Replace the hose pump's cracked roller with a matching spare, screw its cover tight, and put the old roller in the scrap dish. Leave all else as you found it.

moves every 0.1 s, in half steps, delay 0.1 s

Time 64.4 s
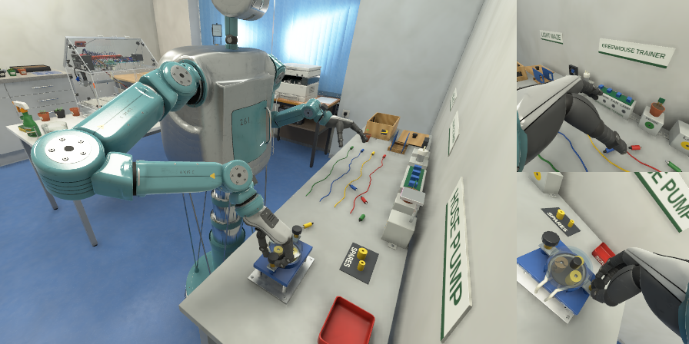C529 R512615354499600500591501459019t516530624i524565625m506564624e422548342 L600592484533563430407511466096t515512623i521394624m504394625e509594553

R500500500502424500500
R500500500500430500500
R500500500500430500500e521496493
R500500500500428500500
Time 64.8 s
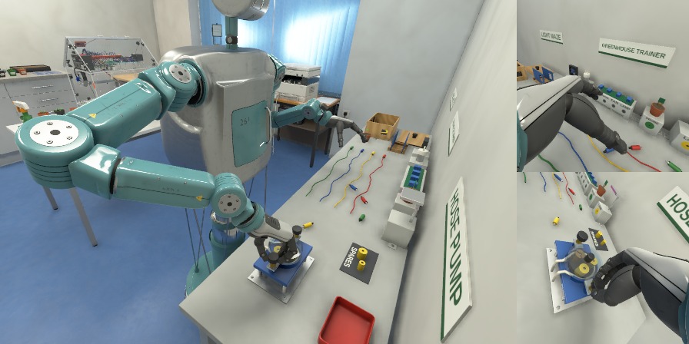C529 R512615354499600500599501516019t516530624i524565625m505564625e421544341 L600592484533563430407511466096t515512623i521394624m504394625e509594553

R500500500500424500500
R500500500500410500500t499513496i499492498
R500500500500396500500
R500500502500388500500
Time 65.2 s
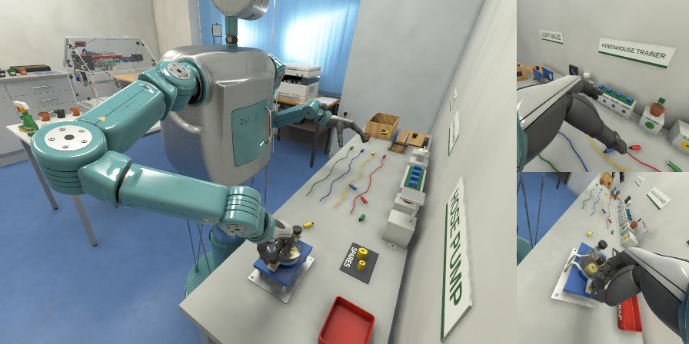C529 R512615353500600500575501566019t516530624i524565625m505564625e428546340 L600592484533563430407511466096t515512623i521394624m504394625e509594552

R500500502500386500500e598522495
R500500502500386500500
R500500502498386500500
R500500502498386500500e593500510
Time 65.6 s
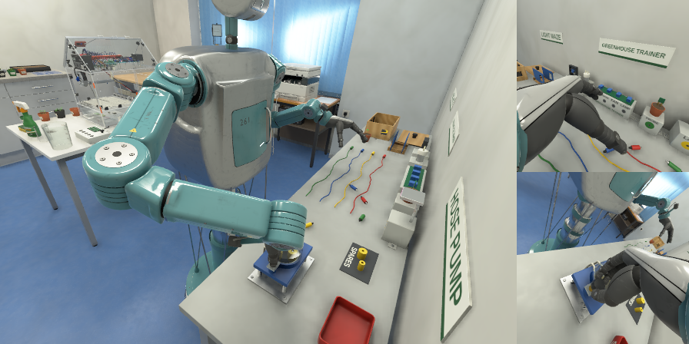C529 R512615354501600500505500600019t514530624i524565625m505564625e447552339 L600592484533563430407511466096t515512623i521394624m504394625e509594552

R498500500498386500500
R498500500498386500500
R500500502498392500500t501510498i499495499m500496499e563480511
R500498500498418500500t500503500i500499500m500499500e544466504
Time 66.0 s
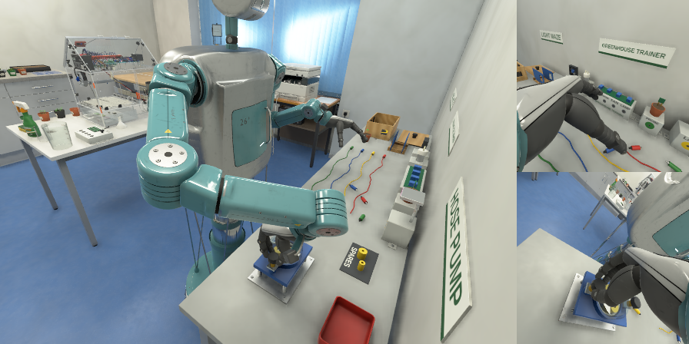C529 R513615354501600501430500572019t514529624i524564625m505564624e465552341 L600592484533563430407511466096t515512623i521394624m504394625e509594552

R498498500498448500500t500499500i500501500m500501500e527470502
R498500500498476500500i500501500m500501500
Rt500499500i500502500m500502500
Rt499498500i500503500m500503500
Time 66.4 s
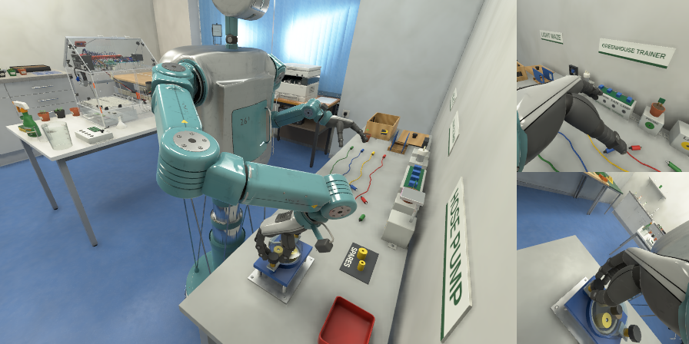C529 R512615354500600500407500537023t515527624i524566625m505565625e471547342 L600592484533563430407511466096t515512623i521394624m504394625e509594552

Rt499497500i500503500m500504500
Rt499497499
Rt500498500i500502500m500502500
Rm501502500
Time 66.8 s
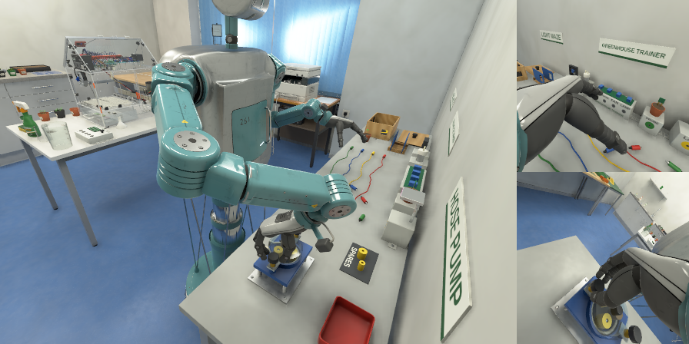C529 R512615354500600500407500536029t514525624i524569625m505569625e471547342 L600592484533563430407511466096t515512623i521394624m504394625e509594552

R500500500500510500500t501499500
R500500498500526500500t501499500
R500500498500558500500
R500500498500590500500i499501500e458502488
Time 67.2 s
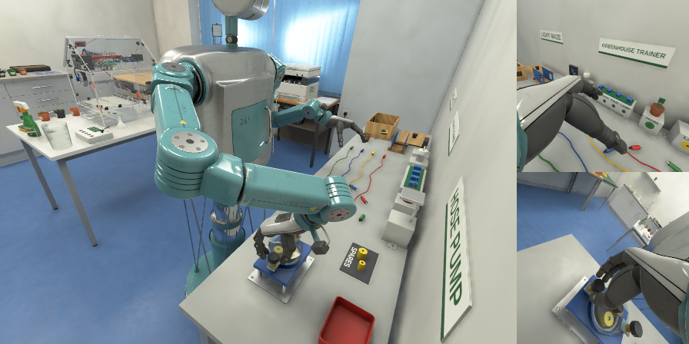C529 R512615354500600500412500548032t515523624i524570625m506570625e470547341 L600592484533563430407511466096t515512623i521394624m504394625e509594552

R500502498500608500500
R500500498500612498500
R498500500501612498500e414496484
R498498500502612500500
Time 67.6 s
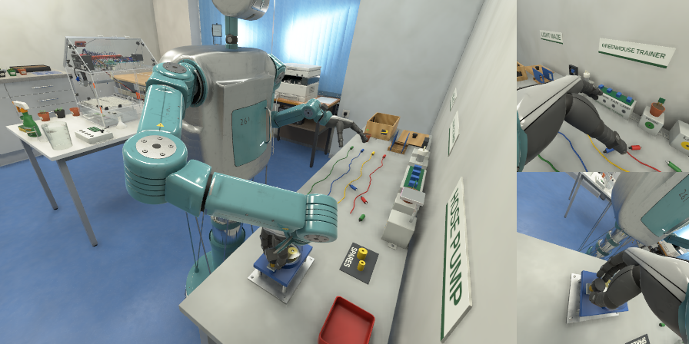C529 R512615353500600499471501596032t515523624i523571625m506570625e459548339 L600592484533563430406511466096t515512623i521394624m504394625e509594552

R498500500502612500500
R500500500500612500500
R498500500500610498500
R498500500500606498500e417470508
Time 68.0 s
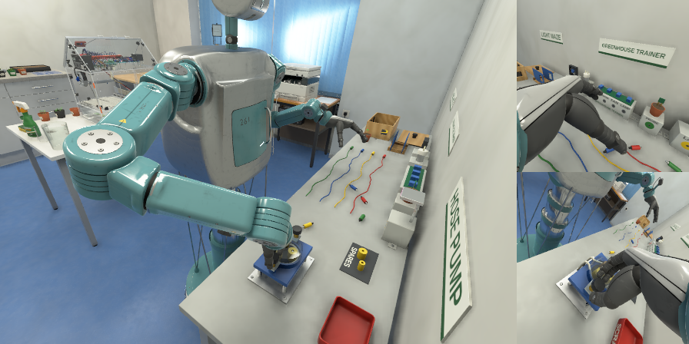C529 R512615353499600499549501587032t515523624i523571625m506570625e439546338 L600592484533563430406511466096t515512623i521394624m504394625e509594553

R498500500500596498500
R500498502501580498500
R499500502501570498500
R499500502502566500500
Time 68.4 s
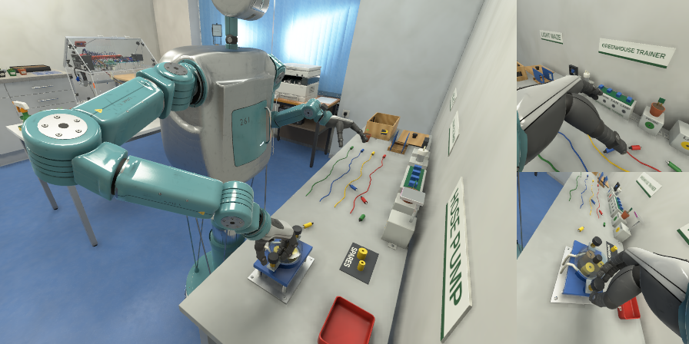C529 R512615353500600499592500540032t515523624i523571625m506570625e425541339 L600592484533563430406511466096t515512623i521394624m504394625e509594553

R501500504502566500500
R500500502500568500500e487516507
R500500500500570500500
R500500500500582500500e503540505
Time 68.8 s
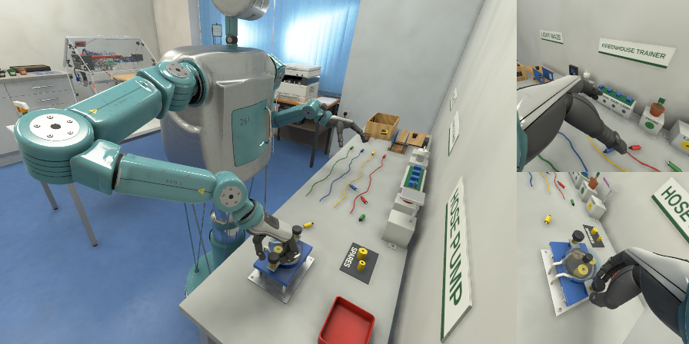C529 R512615354499600500600501493032t515523624i523571625m506570625e421541341 L600592484533563430407511466096t515512623i521394624m504394625e509594552

R504498499500598498500t500501500i500499500
R502500500500608498500t500504500i500496500m500496500
R503498497498612499500
R502500500498594500500t500504500i500495500m500496500
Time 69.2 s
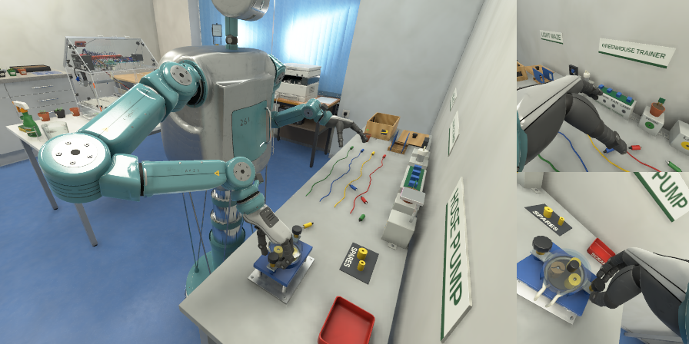C529 R512615354500600501572500431028t515525624i523569625m506569625e426551341 L600592484533563430407511466096t515512623i521394624m504394625e509594553

R500500500498564500500t500504500i500495500m500496500
R498500500500534502500i500495500m500496500
R498500500500512502500t500499500i501500500m500496500
R500502500500490502500t501503499i500498499m500499499
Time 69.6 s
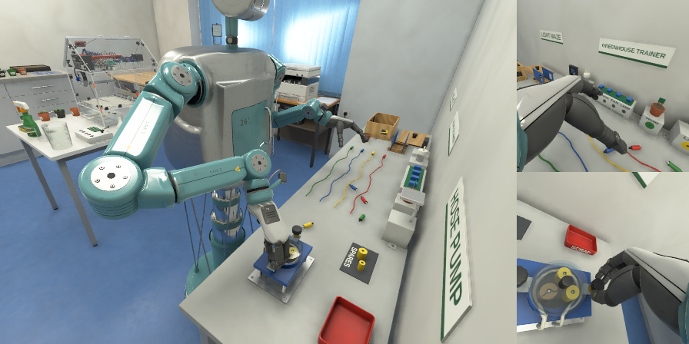C529 R512615354501600500538500408022t515528624i524565626m506565625e437562343 L600592484533563430407511466096t515512623i521394624m504394625e509594553

R500502500498472500500t501509498i499495499m500497499
R498500500500444500500t501513497i499493498m500496498
R498500500500412500500t501510498i499494499
R498500500500392500500t500511497i499493498m500495498
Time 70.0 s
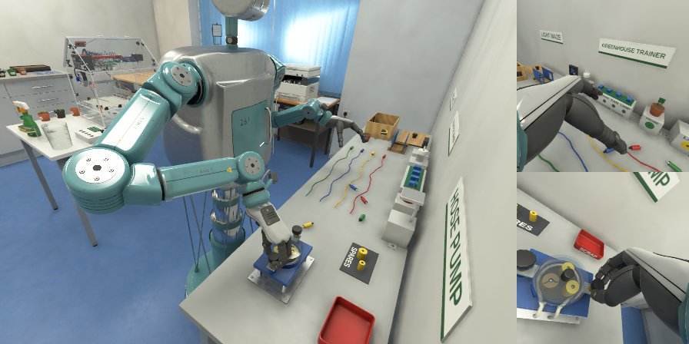C529 R512615354500600500563500422020t516529624i524565625m506564625e432558342 L600592484533563430406511466096t515512623i521394624m504394625e509594553

R498502500500386502500t500513497i499492498m500494498
R498502500502398500500t500514496i499491497e471446499
R498500500502416500500
R498500499502426500500m499493497
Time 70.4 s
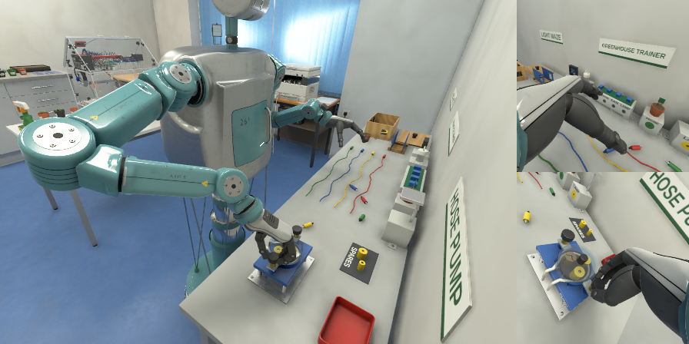C529 R512615354500600500599500486019t515530624i524564625m507565625e421545341 L600592484533563430407511466096t515512623i521394624m504394625e509594553

R500500498500428500500t501513496
R500500498500430500500
R500500498500430500500
R500500498500422500500
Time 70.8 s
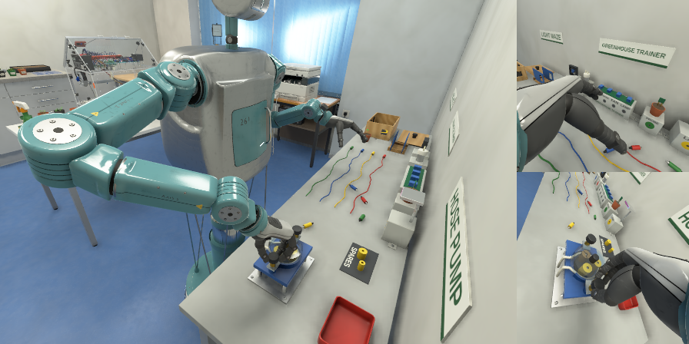C529 R512615354500600499593500536019t515530624i525565625m506564625e422543341 L600592484533563430407511466096t515512623i521394624m504394625e509594553

R500500500500406500500
R500500500500392502500
R500500500502386501500
R500500500500386500500e600522496
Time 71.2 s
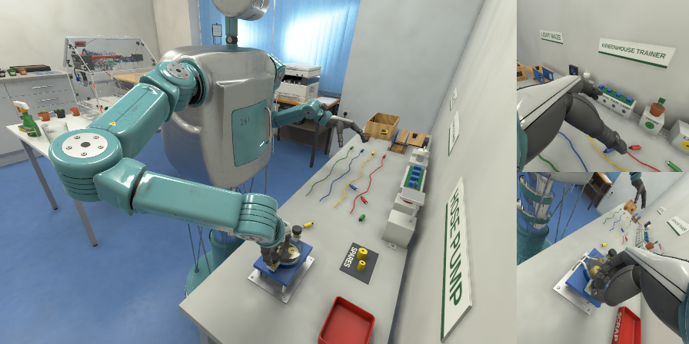C529 R512615353500600500549500587019t515530624i525565625m506564625e433548339 L600592484533563430407511466096t515512623i521394624m504394625e509594552

R500500500500386500500
R500500500498386500500e600504506
R500500500498386500500
R498500500498388500500
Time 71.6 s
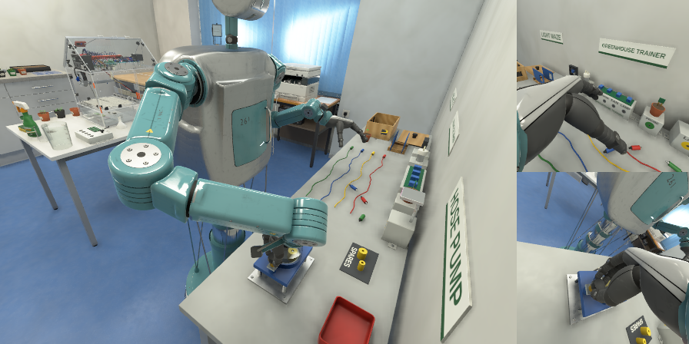C529 R512615354501600500469500595019t515530624i525564625m506564624e453552339 L600592484533563430407511466096t515512623i521394624m504394625e509594552

R498500500499388502500e571490513
R500500500499398502500t501508498i499495499m500496499e558476509
R500498500500426500500t500502500i500499500m500499500
R500498500500456500500t500499500i500501500m500501500e519482502
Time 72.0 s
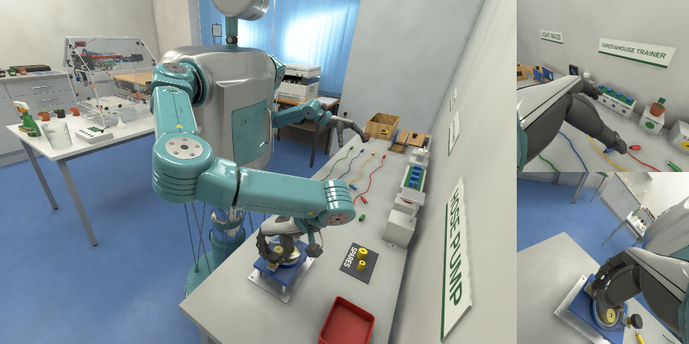C529 R513615354500600500412500548020t515529624i524564625m506564625e468549341 L600592484533563430407511466096t515512623i521394624m504394625e509594552

R498500500500480500500t500499500i500502500m500502500
Rt500499500i500503500m500503500
Rt500498500i500503500m500503500
R500500500t500497500i500504500m500503500
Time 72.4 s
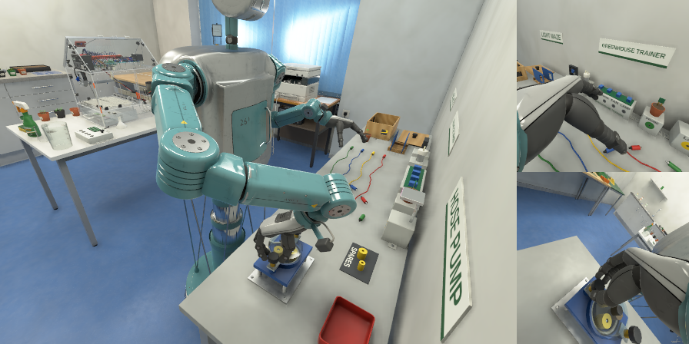C529 R512615354500600500407500536025t515527624i525567625m506567625e471547342 L600592484533563430407511466096t515512623i521394624m504394625e509594553

hold
Rt500498500
R500500500500504500500m500501500
R500500500500516500500t500499500m500501500
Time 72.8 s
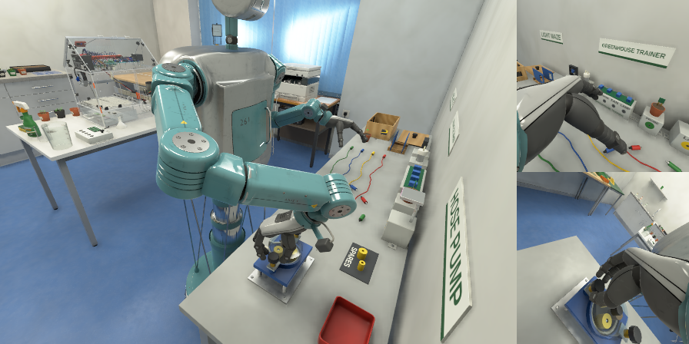C529 R512615354500600500407500536030t515524624i525570625m506569625e471547342 L600592484533563430407511466096t515512623i521394624m504394625e509594553

R500502500500534500500i499501500m501501500
R502502500500566500500
R500500500500596500500m500501500e454502487
R500500498500610500500
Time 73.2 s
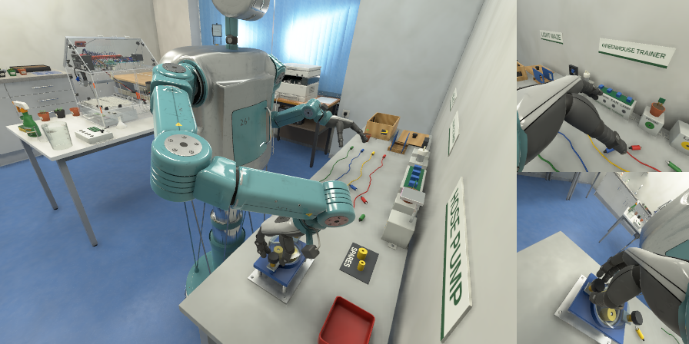C529 R513615354500600500425500566032t515524624i524571625m507570625e468548341 L600592484533563430407511466096t515512623i521394624m504394625e509594553

R500500498500612500500
R498500500502612500500
R498498500501612498500e401484489
R498498499500614498500
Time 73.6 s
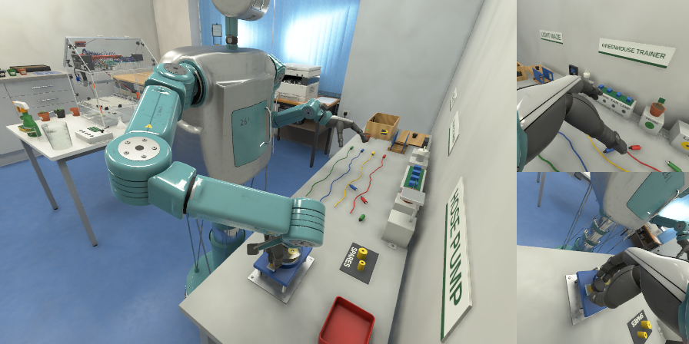C529 R512615354500600500496500600032t515524624i524571625m506571625e453549338 L600592484533563429406511466096t515512623i521394624m504394625e509594553

R498500499500612500500
R498500500502608500500
R498500500500604498500
R499500502500592498500
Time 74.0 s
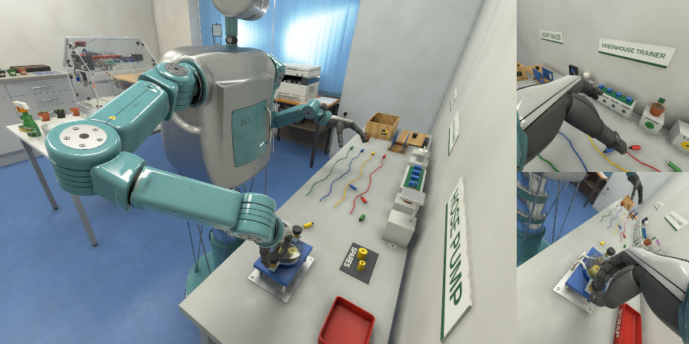C529 R512615353499600500569501572032t515524624i524571625m506571625e433544338 L600592484533563430406511466096t515512623i521394624m504394625e509594553

R500500502500578498500
R500500502502570500500t500499500
R499500502502568500500
R499500504502568500500
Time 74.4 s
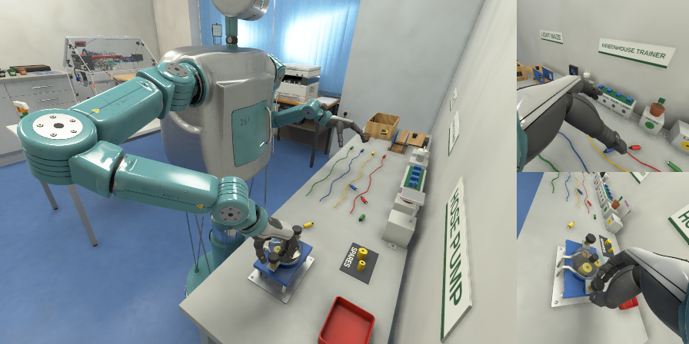C529 R512615353499600500597501524032t515523624i524571625m506571625e423541340 L600592484533563430407511466096t515512623i521394624m504394625e509594553

R500500502500568498500e489516507
R502500500500574500500e498532507
R500500500500590500500
R502498500500606498500t500504500i500496500m500497500
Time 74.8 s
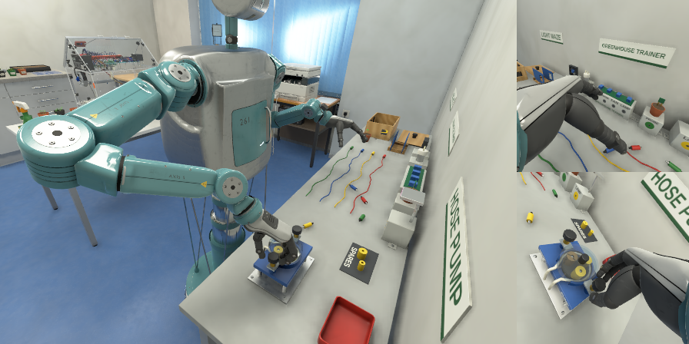C529 R512615354499600501596501473033t515523624i524571625m506571625e421544341 L600592484533563430407511466096t515512623i521394624m504394625e509594552

R504498499498614499500t500505500i500495500m500496500
R502498500498606499500i500495500
R502500500498580500500t500504500i500495500m500496500
R500500500500548500500t500504500i500495500m500496500
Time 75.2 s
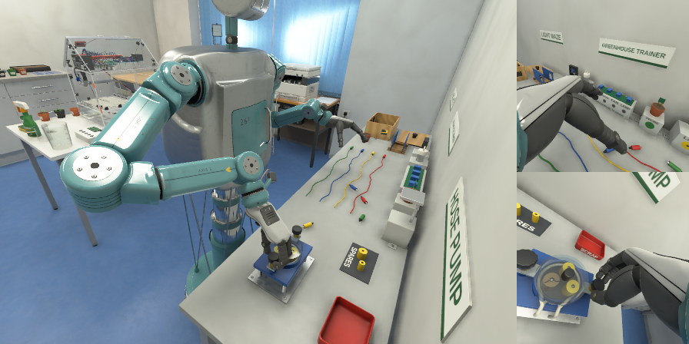C529 R512615354501600500552500415024t515527624i524566625m506567625e432557342 L600592484533563430407511466096t515512623i521394624m504394625e509594552

R500500500500522502500t500499500i500499500m500496500
R498502500500502502500t501502500i500498500m501500500
R498502500499482502500t501508498i499495499m500498499
R498502500498460500500t502512497i499493498m500496498
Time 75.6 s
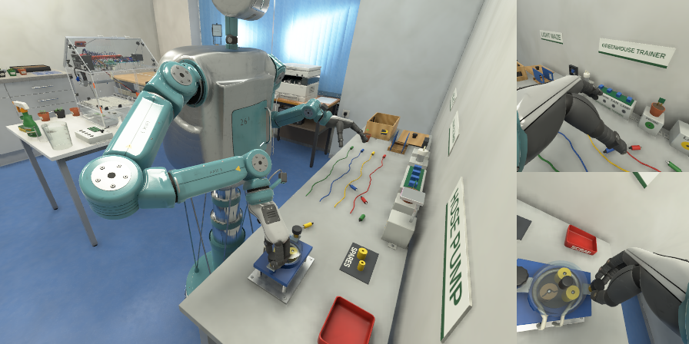C529 R512615354500600500541500409022t515528624i524565626m506565625e437561343 L600592484533563430407511466096t515512623i521394624m504394625e509594552

R500502500500426500500t501512497
R500500498502400500500t501512496i499492497m500495498
R498500500502388501500t501514496m500495498
R498500500500390500500
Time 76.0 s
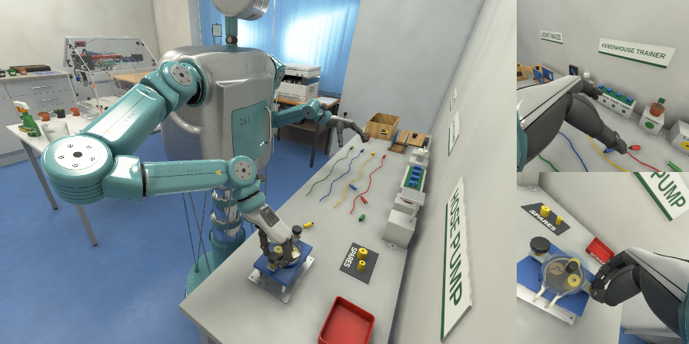C529 R512615354500600500583500444019t516530624i524565625m506565625e426552342 L600592484533563430406511466096t515512623i521394624m504394625e509594553

R498500500500406498500m500494498
R500500498501422498500i498491498
R500500498502428500500
R500500498500430500500
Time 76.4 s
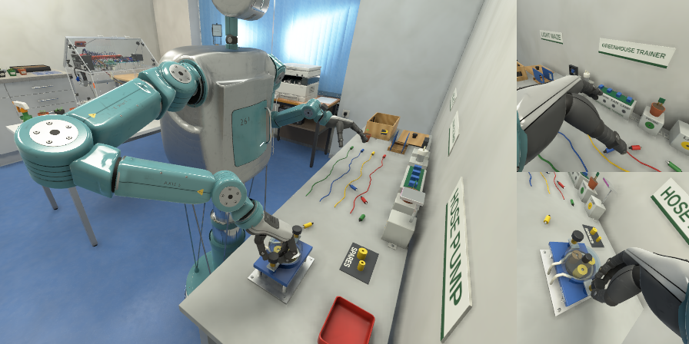C529 R512615354500600500600500506019t515530624i524565625m506565625e420544342 L600592484533563430407511466096t515512623i521394624m504394625e509594553

R500500498500430500500
R500500500500428500500
R500500500500414500500e551518490
R500500500500398500500
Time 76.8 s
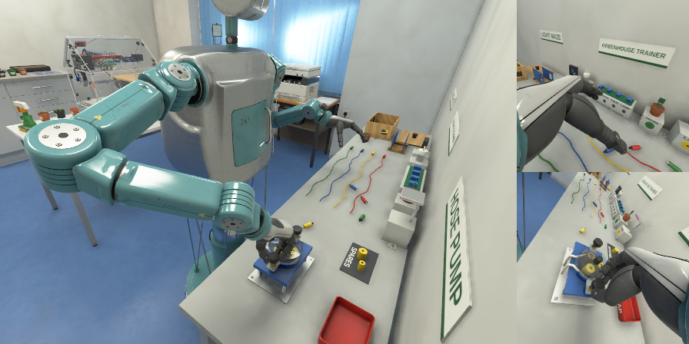C529 R512615354500600500584500554019t515530624i524565626m506565625e424545340 L600592484533563430407511466096t515512623i521394624m504394625e509594553

R502500500500388500500
R500500500500386500500
R500500500498386500500e601520500
R500500502498386500500
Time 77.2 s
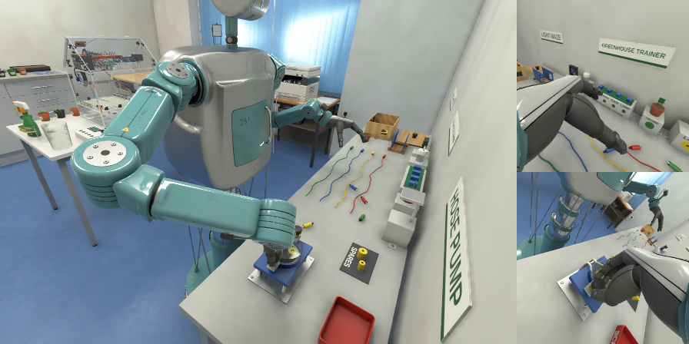C529 R512615354501600501520499598019t515530624i524565626m506565625e440551339 L600592484533563430407511466096t515512623i521394624m504394625e509594552

R500500502498386500500e596500507
R500500500498386500500
R500500500498386500500
R500500502498390500500t500512497i499493498m500496499e564482511
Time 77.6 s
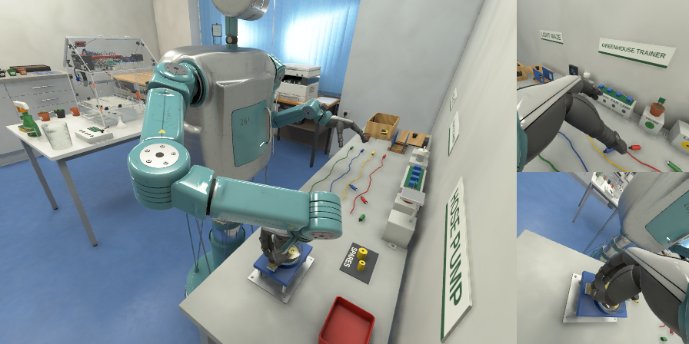C529 R513615354501600500442500582019t515530624i524564626m506564625e460552340 L600592484533563430407511466096t515512623i521394624m504394625e509594552

R500500500500412500500t500505499i500497499m500498499e548468505
R498500500500440500500t500499500i500501500m500501500e533470502
R498500500500470500500t500499500i500501500m500501500
R500500500500490500500t500499500i500502500m500502500
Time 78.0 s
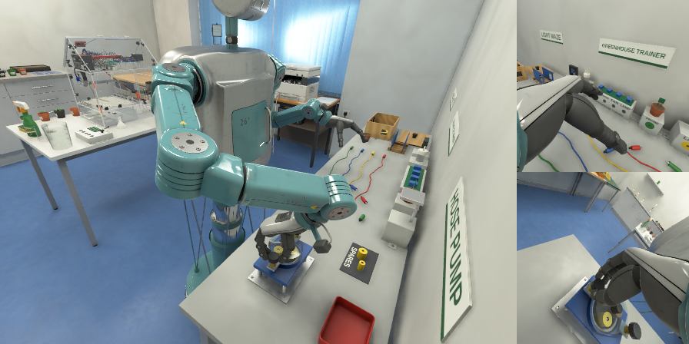C529 R512615354500600500408500538022t516528624i524565626m506565625e470547341 L600592484533563430407511466096t515512623i521394624m504394625e509594553

Rt500498500i500502500m500503500
R500500500t500496500i500505500m500505500
Rt500495500
Rt500497500
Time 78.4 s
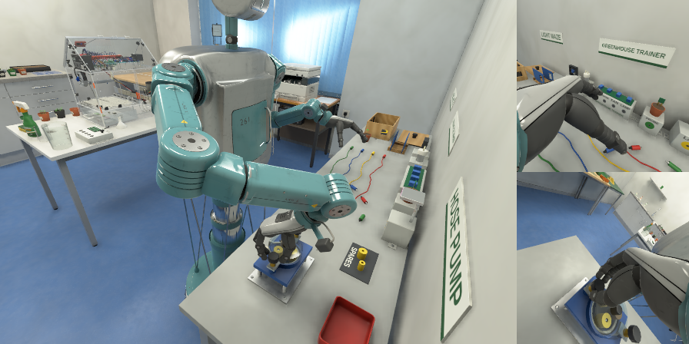C529 R512615354500600500407500537029t516525624i524569626m506569625e471547342 L600592484533563430407511466096t515512623i521394624m504394625e509594552

R500500500500506500500
R500502500500522500500
R500502500500548500500
R500500500500580500500e467500490
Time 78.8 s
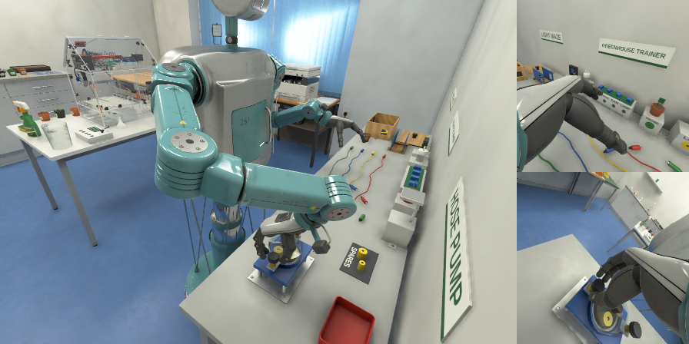C529 R512615354500600500411500546032t516523624i524571626m506571625e470547341 L600592484533563430407511466096t515512623i521394624m504394625e509594552

R500500498500602500500
R498500499500612500500
R498500499500612500500
R498500500502612500500e408490487
